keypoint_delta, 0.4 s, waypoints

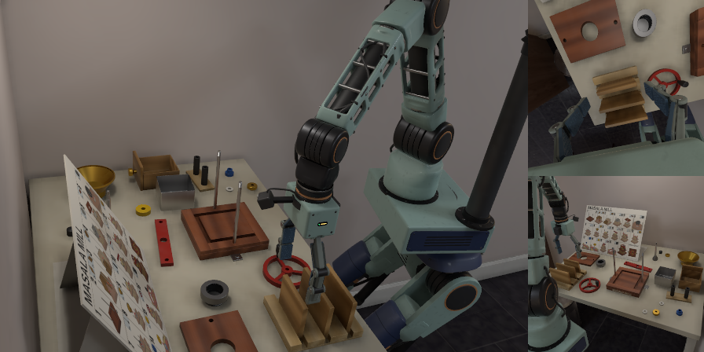R 138 652 776, 0 100 0, -36 0 93, 116. Camera 783, 6 50 87, 99 -11 0

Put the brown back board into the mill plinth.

R499548502500500498500501498
